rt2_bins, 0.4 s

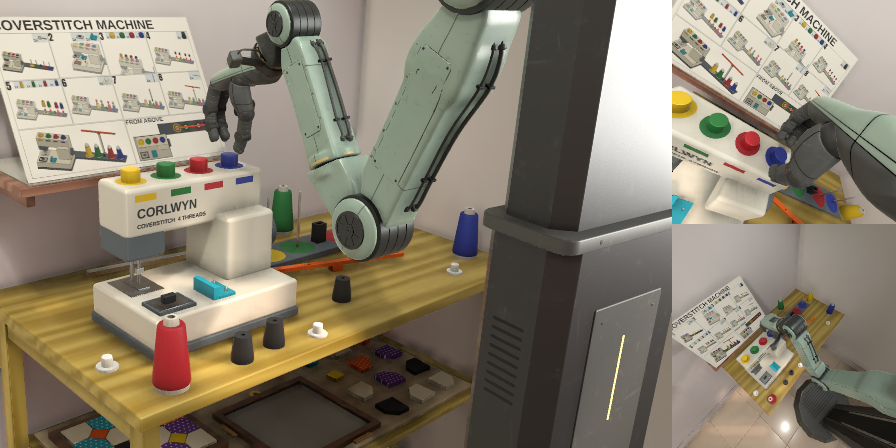R 589 61 318, 13 0 -99, 99 4 13, 44, tips 19 24 149, 31 88 150, 8 88 150, -13 49 79. Base. Camera -598 759 615, 74 -60 -31, -61 -79 6

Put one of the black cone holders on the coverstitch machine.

0 72 155 114 126 131 185 155 128 128 128 128 128 128 128 128 128 128 128 128 128 128 128
